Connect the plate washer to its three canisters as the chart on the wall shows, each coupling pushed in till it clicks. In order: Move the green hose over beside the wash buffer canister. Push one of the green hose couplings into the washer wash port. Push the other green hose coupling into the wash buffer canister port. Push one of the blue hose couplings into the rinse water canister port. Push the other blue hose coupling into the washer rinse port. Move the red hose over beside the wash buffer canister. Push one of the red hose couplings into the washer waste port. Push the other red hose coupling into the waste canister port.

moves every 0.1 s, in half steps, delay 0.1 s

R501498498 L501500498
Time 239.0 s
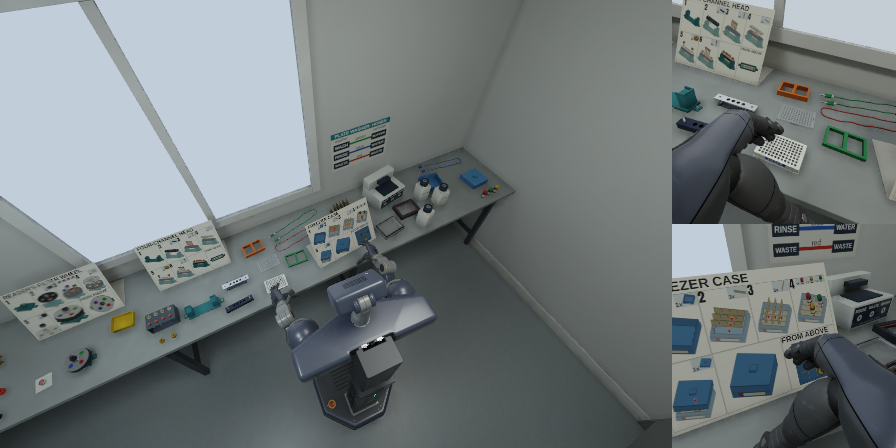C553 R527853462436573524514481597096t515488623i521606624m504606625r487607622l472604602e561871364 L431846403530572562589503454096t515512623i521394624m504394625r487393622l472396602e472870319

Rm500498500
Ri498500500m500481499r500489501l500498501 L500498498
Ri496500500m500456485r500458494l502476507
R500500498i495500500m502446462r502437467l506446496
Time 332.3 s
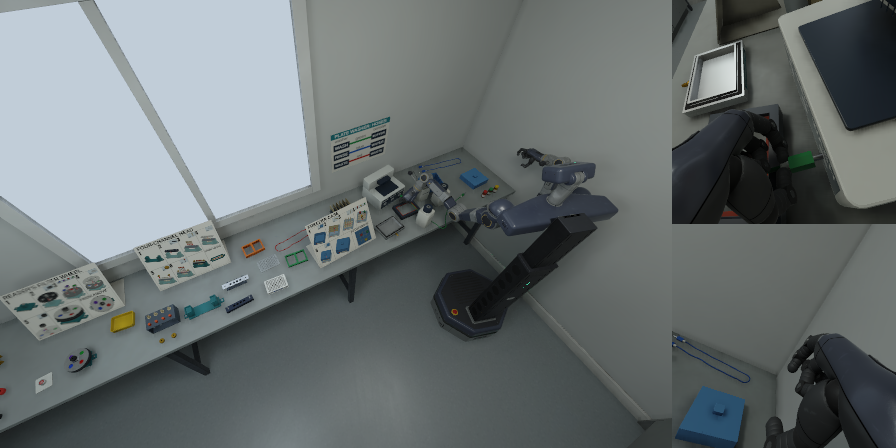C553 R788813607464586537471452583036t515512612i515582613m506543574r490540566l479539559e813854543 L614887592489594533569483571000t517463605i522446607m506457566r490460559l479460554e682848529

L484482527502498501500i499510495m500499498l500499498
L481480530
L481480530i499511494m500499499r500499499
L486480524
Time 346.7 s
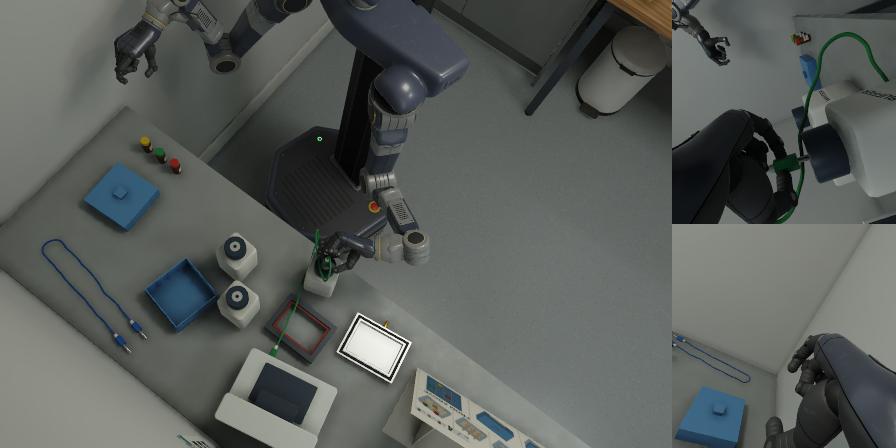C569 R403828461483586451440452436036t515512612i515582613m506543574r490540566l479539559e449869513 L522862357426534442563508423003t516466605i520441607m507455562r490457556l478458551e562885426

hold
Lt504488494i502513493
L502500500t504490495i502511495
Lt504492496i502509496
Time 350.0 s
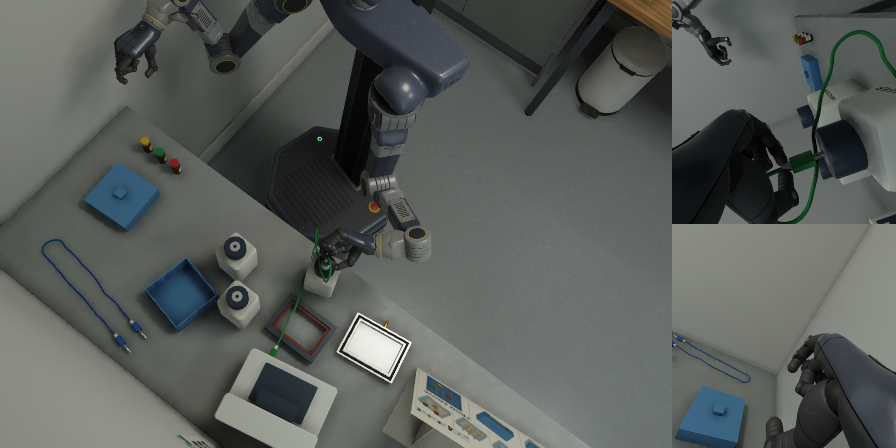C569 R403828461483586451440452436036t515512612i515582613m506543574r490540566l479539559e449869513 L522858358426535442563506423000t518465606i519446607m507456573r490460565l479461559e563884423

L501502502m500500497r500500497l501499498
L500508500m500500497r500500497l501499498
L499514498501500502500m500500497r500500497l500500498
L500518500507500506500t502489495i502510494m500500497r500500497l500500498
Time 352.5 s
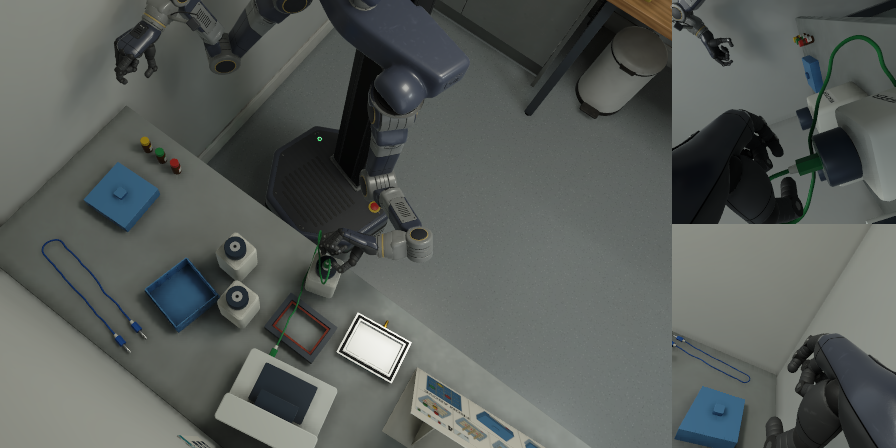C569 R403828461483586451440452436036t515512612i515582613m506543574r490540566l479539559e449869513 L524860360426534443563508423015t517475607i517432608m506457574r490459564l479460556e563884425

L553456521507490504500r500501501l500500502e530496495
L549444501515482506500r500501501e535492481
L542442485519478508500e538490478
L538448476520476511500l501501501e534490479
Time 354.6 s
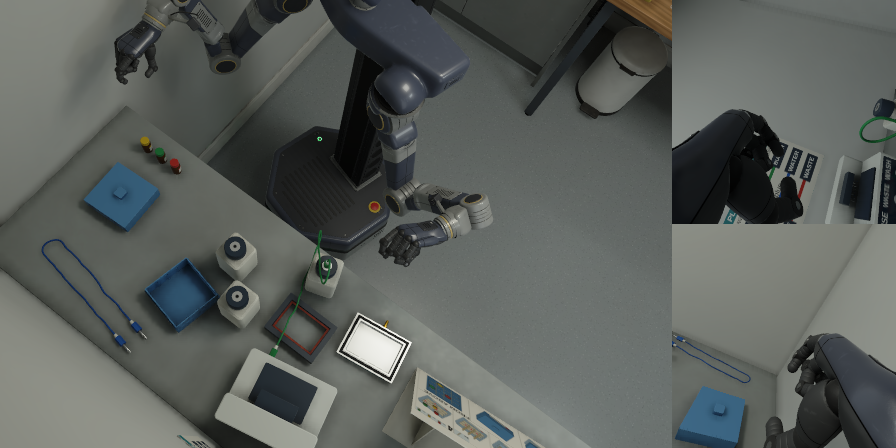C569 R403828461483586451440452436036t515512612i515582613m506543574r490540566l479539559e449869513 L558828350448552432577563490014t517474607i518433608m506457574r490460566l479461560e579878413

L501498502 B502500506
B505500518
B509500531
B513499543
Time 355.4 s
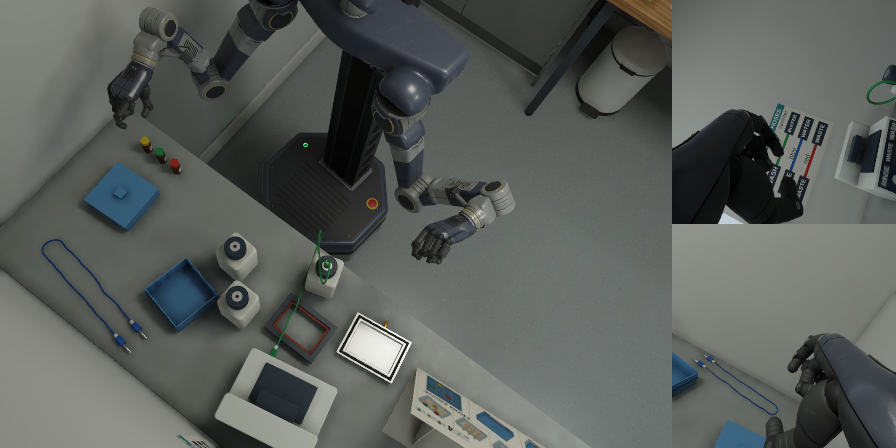C569 R407828427494586449454452425036t515512612i515582613m506543574r490540566l479539559e442869491 L580828351463552423577563506014t517474607i518433608m506457574r490460566l479461560e588878416

B522500575
B522500574
B521500572
B520500567
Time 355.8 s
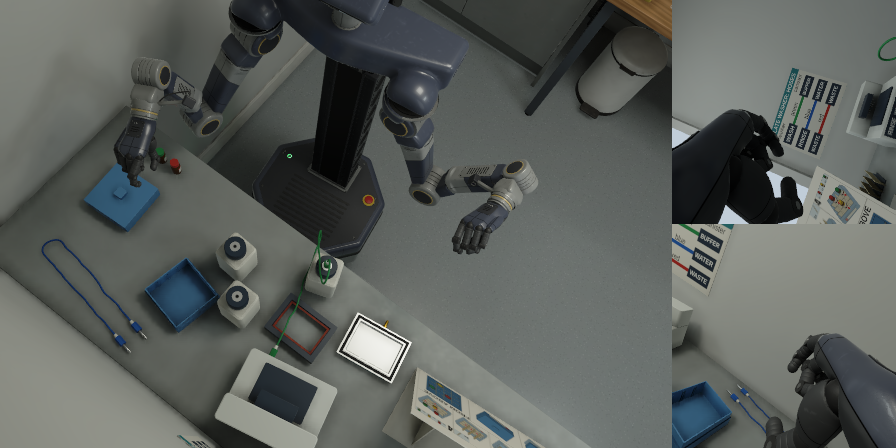C569 R417828396504586449470452418036t515512612i515582613m506543574r490540566l479539559e438869462 L602828355479552417575563521014t517474607i518433608m506457574r490460566l479461560e597878422

B518500561
B515500552
B512500542
B509499530
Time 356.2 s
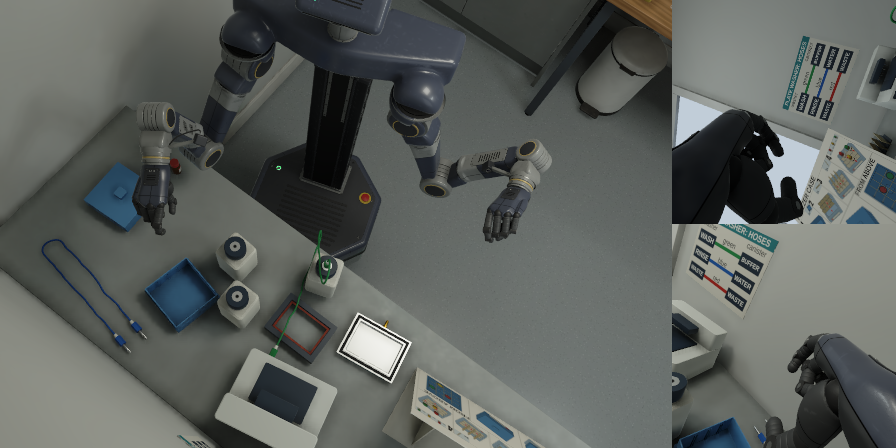C569 R433828366514586451488452413036t515512612i515582613m506543574r490540566l479539559e440869438 L623828365497552415569563536014t517474607i518433608m506457574r490460566l479461560e604878428

B505499518
hold
hold
hold
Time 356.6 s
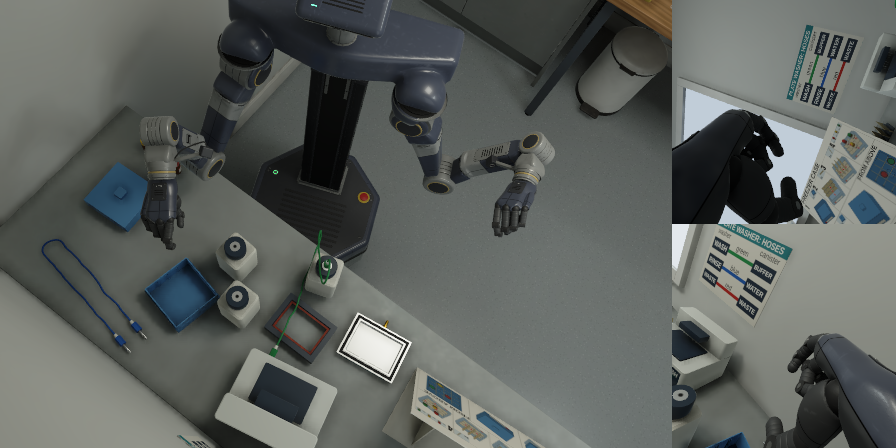C569 R438828361516586451491452413036t515512612i515582613m506543574r490540566l479539559e442869430 L627828368501552415567563539014t517474607i518433608m506457574r490460566l479461560e606878431

hold
hold
R492512492503504497500t501506495i501494495
R482528481506510493500t502512495i502488495
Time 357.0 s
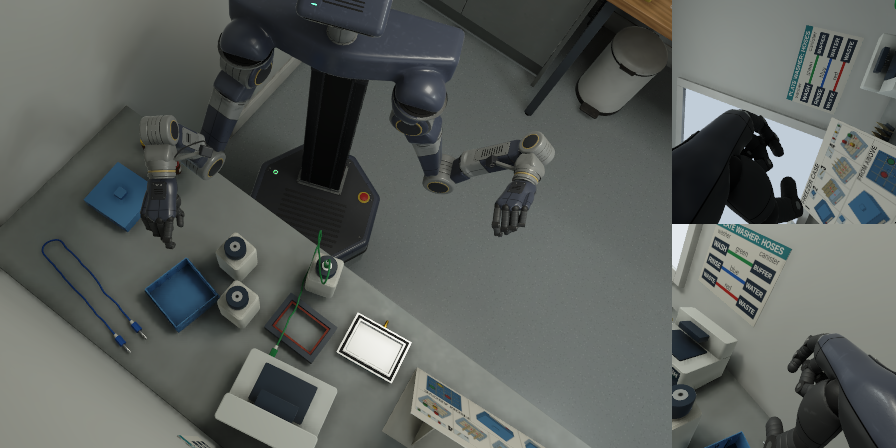C569 R438828361516586451491452413036t515512612i515582613m506543574r490540566l479539559e442869430 L627828368501552415567563539014t517474607i518433608m506457574r490460566l479461560e606878431

R470548468508516492500t502511496i502489496
R462564458511520490500t501508499i501494499
R459570454511520488500t500501500i500496500
R458572453511518488500t500499500
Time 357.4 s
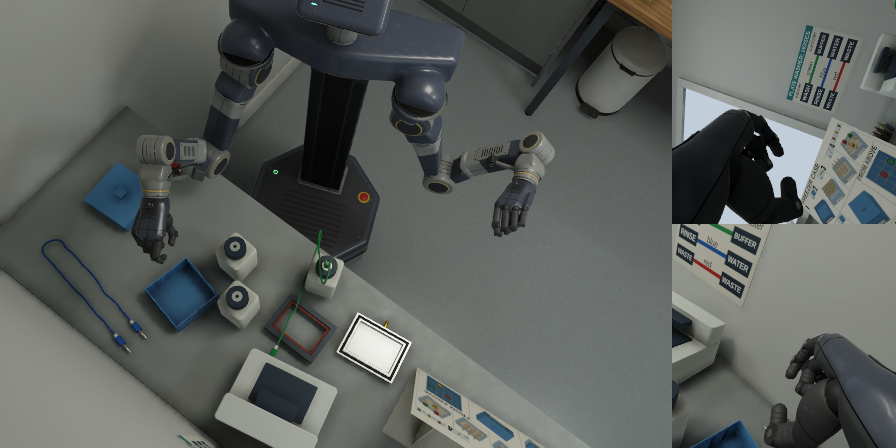C569 R431840352517588456477460411017t517524607i517569608m506543574r490540566l479539559e445872432 L627828368501552415567563539014t517474607i518433608m506457574r490460566l479461560e606878431

R457574455511518490500t500499499
R459574456509518490500t500502500
R459574457509518490500t500502499i501497499m500500499r500500499
R458574459511518490500t500502500i500499500m500501500r500500501
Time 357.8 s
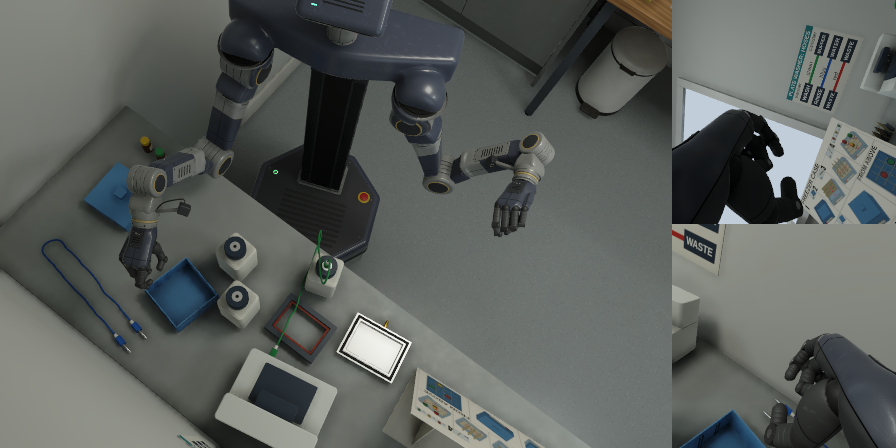C569 R422857342520590461462470412016t517524607i517567608m506543574r490540566l479539559e447873433 L627828368501552415567563539014t517474607i518433608m506457574r490460566l479461560e606878431

R458574459511518490500i500499499r501500500
R460576460511518490500t500501500i499501500r500500501
R460578462511518490500i500501500
R461578464511520490500
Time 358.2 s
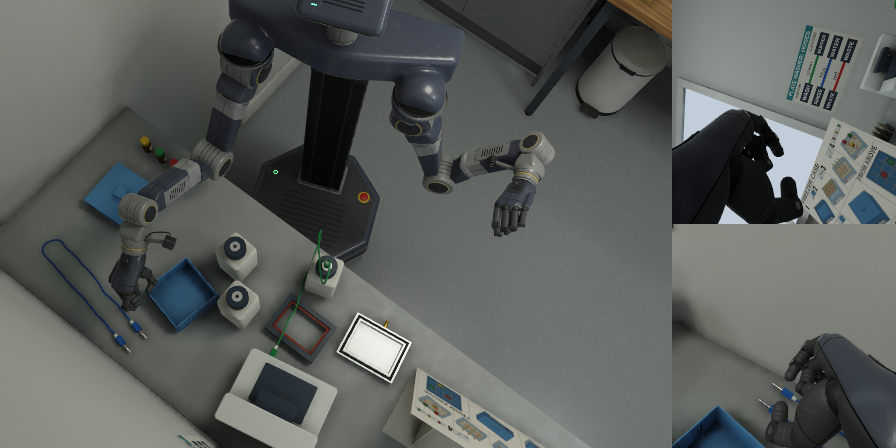C569 R413874333522592466449482416014t517526606i517567607m506544574r490540566l479539559e447872431 L627828368501552415567563539014t517474607i518433608m506457574r490460566l479461560e606878431

R463580467511520490500m500499500
R464582471511520490500
R471580477511520490500
R477572484511518490500
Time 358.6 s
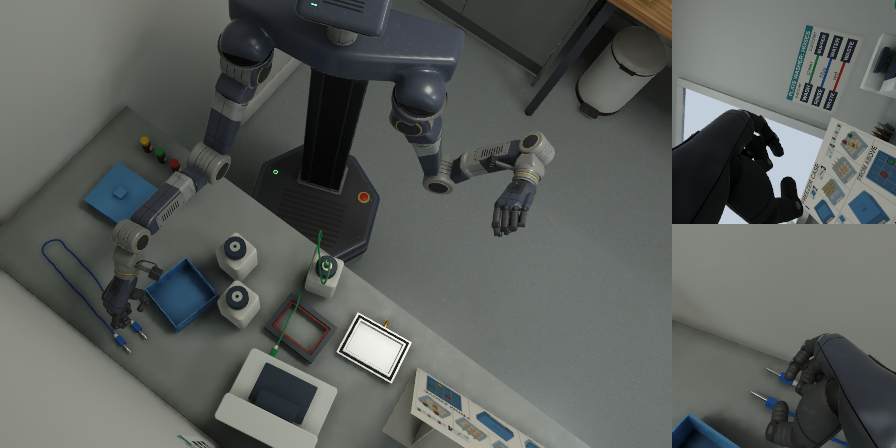C569 R405893326525593472436494423014t517526606i517567607m506543574r490540566l479539559e446869427 L627828368501552415567563539014t517474607i518433608m506457574r490460566l479461560e606878431

R484554490508512494500
R493536496
R498518501500502500500
hold
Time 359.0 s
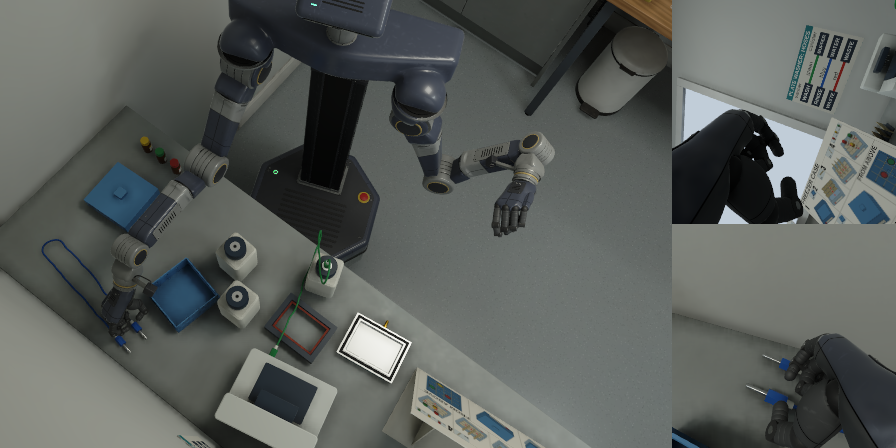C569 R402904324527593474431500428014t517526606i517567607m506543574r490540566l479539559e445866424 L627828368501552415567563539014t517474607i518433608m506457574r490460566l479461560e606878431

hold
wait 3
R500496502
hold
hold
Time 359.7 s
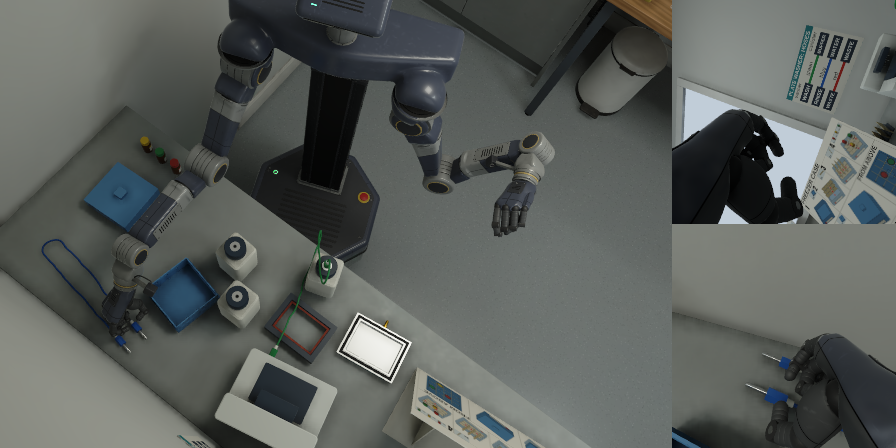C569 R402904324527593474431500428014t517526606i517567607m506543574r490540566l479539559e445866424 L627828368501552415567563539014t517474607i518433608m506457574r490460566l479461560e606878431

hold
R498514501500504500500
R493528503500506500500
R495532503
R497526503
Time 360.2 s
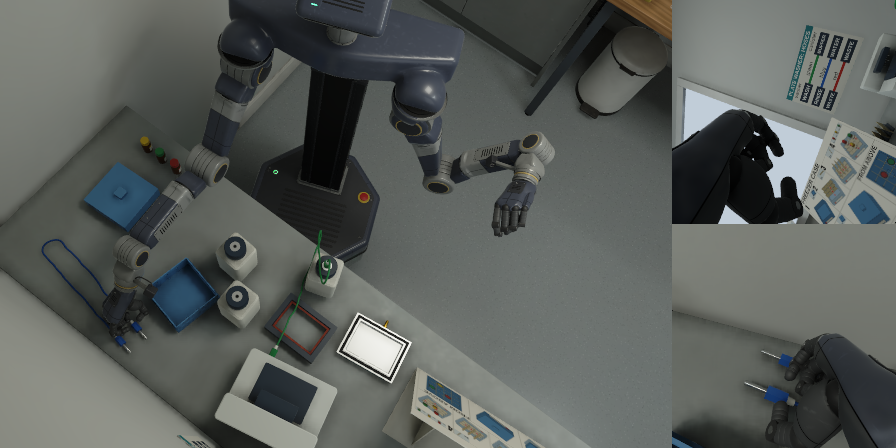C569 R402906324527593474429500429014t517526606i517567607m506543574r490540566l479539559e445867424 L627828368501552415567563539014t517474607i518433608m506457574r490460566l479461560e606878431

R500522502
R500518502
R500508502
hold
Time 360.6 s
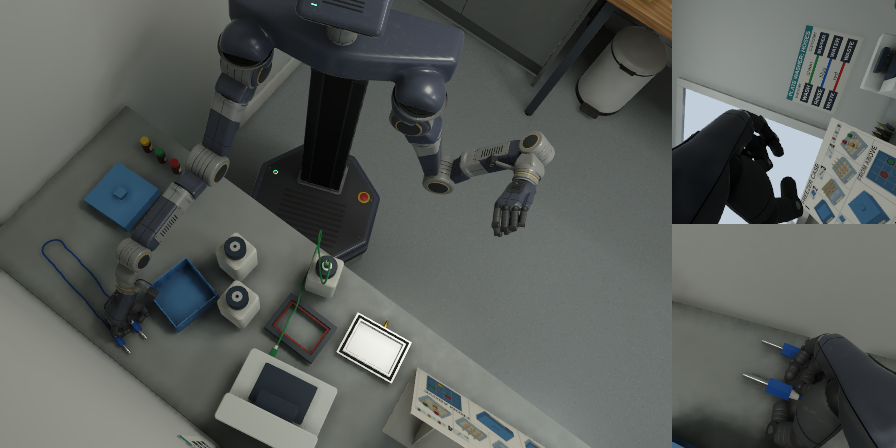C569 R401912324526593473429500430014t517526606i517567607m506543574r490540566l479539559e445867424 L627828368501552415567563539014t517474607i518433608m506457574r490460566l479461560e606878431

Rt500500501
hold
Rt500504501i500496501
Rt500505501
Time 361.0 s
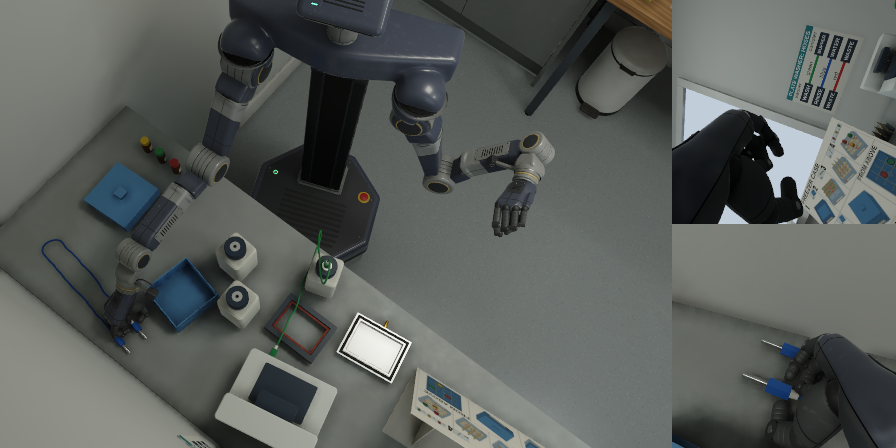C569 R401912324526593473429500430013t517527606i517567607m506543574r490540566l479539559e445867424 L628828368501552415567563539014t517474607i518433608m506457574r490460566l479461560e606878431

Ri500495500
R501504502t500503500i501495500
Ri501495500
Rt500502500i501495500
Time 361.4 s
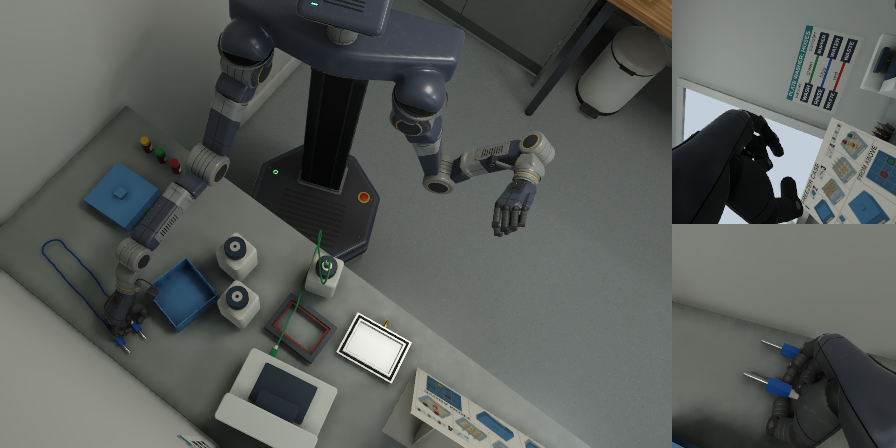C569 R401912324526593473429500430006t518531607i518561608m506543574r490540566l479539559e445867424 L628828368501552415567563539014t517474607i518433608m506457574r490460566l479461560e606878431

Rt500504498i501494497m500500499r500500498l500500499
Rt501511494i502489493m500500497r500500497l500500497
R501500502t502517490i503485489r500500497
R501482504501498502500t501516492i502486492m500500497r500500497l501501497
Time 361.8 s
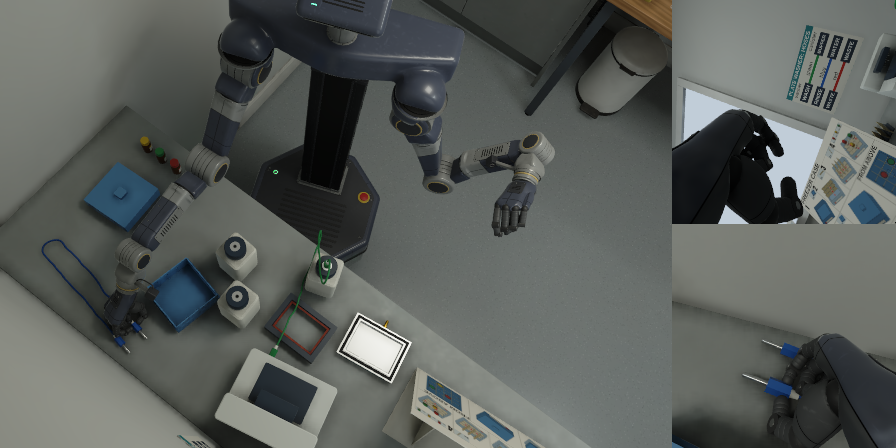C569 R401913324526593473429500430003t518532605i519558606m506543572r490540564l479539557e445867424 L627828368501552415567563539014t517474607i518433608m506457574r490460566l479461560e606878431

R503460505502496509500i502487494m500500497r500500497
R508444510504492519500t501511496i500490497m500500497r500500497l501501498
R515438514506486528500t502507497i498493498m500500497r500500497l500500498
R521438517509484533500t502508496i500492497m500500497l500500498
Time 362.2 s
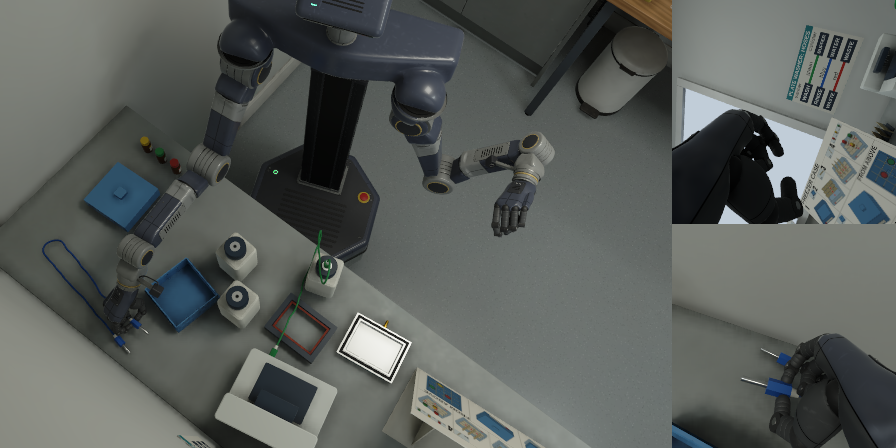C569 R402904325518596477432495427002t517533606i519558607m506543568r490540561l479540554e446868425 L627828368501552415567563539014t517474607i518433608m506457574r490460566l479461560e606878431

R524440520511482533500t502510494i502490495m500500497r500501497l500500498
R529440523509482531500t501512493i502488494m500500497l500501498
R533440524509484531500t502514492i502487493m500501498r500501498
R537440527511484533500t502516491i503486492m500501498r500501499l500501499
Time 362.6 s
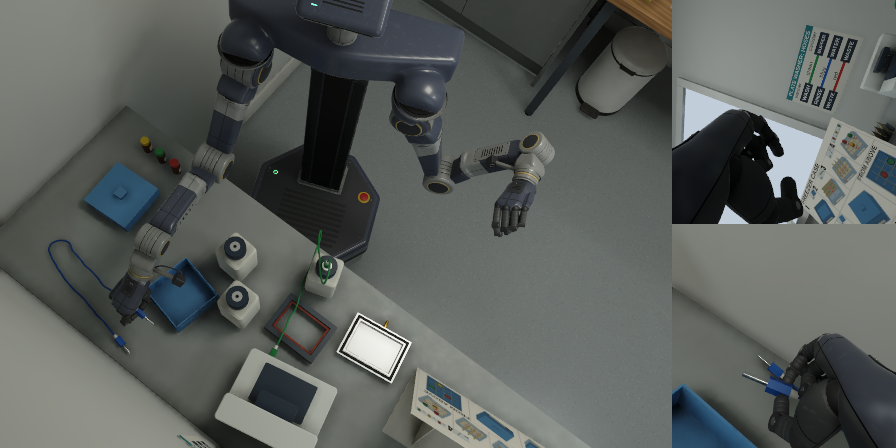C569 R407890330495599484445484418002t518533607i518558607m506543564r490541557l478541552e448871428 L627828368501552415567563539014t517474607i518433608m506457574r490460566l479461560e606878431

R541438528511484533500t502517489i503484490m500501499
R544438531509484533500i503484491m500501499r499501499
R546438531511484533500t502519489i503483491r499501499
R550440532511486531500t503518489r500501499
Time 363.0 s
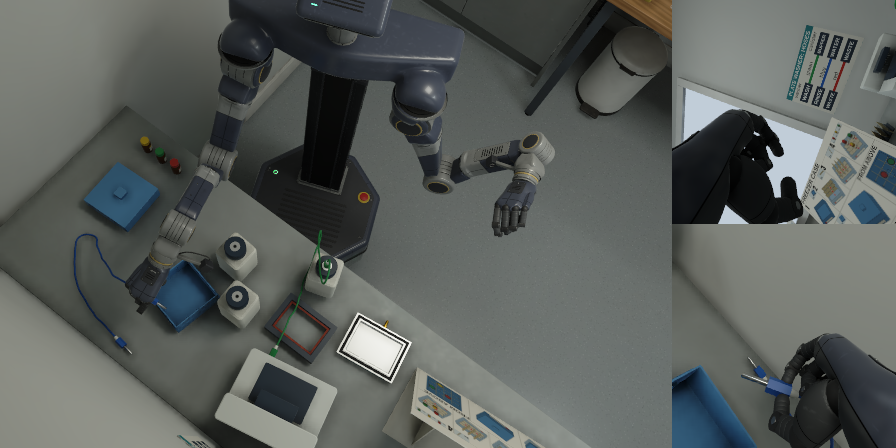C569 R416877336471595489461478411003t518534606i519558607m506545563r490542556l478542551e451874431 L627828368501552415567563539014t517474607i518433608m506457574r490460566l479461560e606878431

R553440535511486531500
R557442536511484533500
R559444538511484533500e500500498
R561448539511486531500
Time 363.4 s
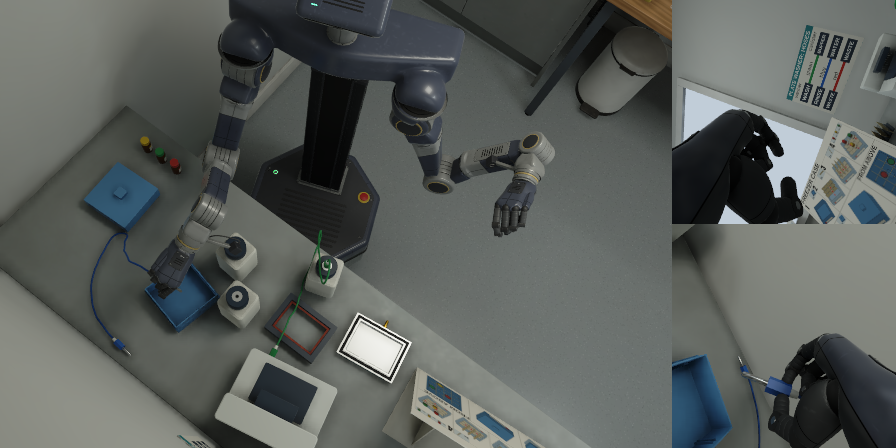C569 R427863344449586492477477405003t518534606i519558608m506545563r490543556l478542551e453875432 L628828368501552415567563539014t517474607i518433608m506457574r490460566l479461560e606878431

R562450541513486532500
R566456542513486534500
R566462542511486533500
R566468544511486531500
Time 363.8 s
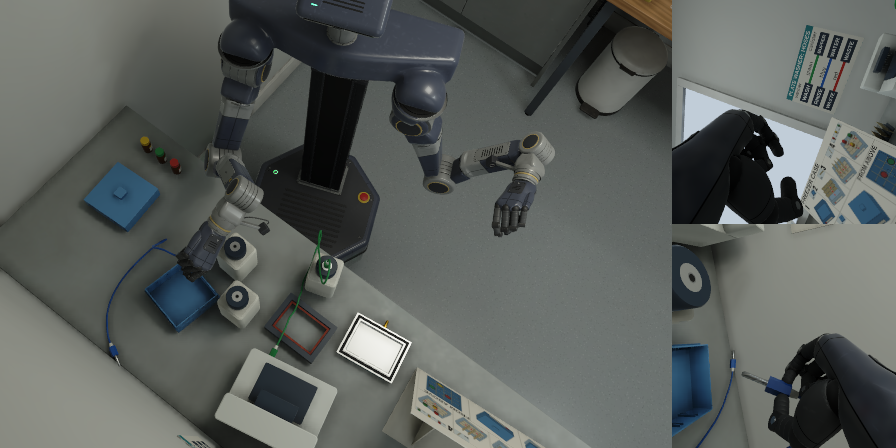C569 R439854352433573492491481402003t518534606i519558608m506545563r490543556l478542551e454875431 L627828368501552415567563539014t517474607i518433608m506457574r490460566l479461560e606878431

R568474545513486532500
R566486544513486534500
R562498543513486534500
R554510539512488529500
